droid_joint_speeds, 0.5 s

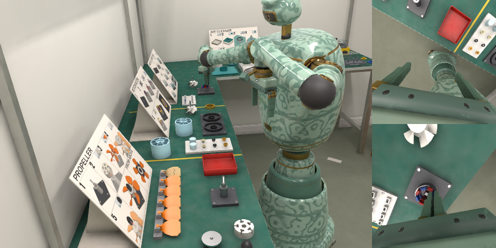R joints 81 48 102 62 -45 -104 -16, 175 -772 58, 0 0 -100, -89 -46 0, 4. L joints 112 53 -73 144 -107 124 -129, 291 191 260, 0 0 -100, 0 -100 0, 110. Torso joints 278. Base. Camera 821 1161 716, -22 -88 -42, -96 27 -7

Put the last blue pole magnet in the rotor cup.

[0.04, -0.04, -0.03, 0.05, -0.01, -0.02, 0.02, 0.84, 0.00, 0.00, 0.00, 0.00, 0.00, 0.00, 0.00, 0.00, 0.000, 0.000, 0.000, 0.000]
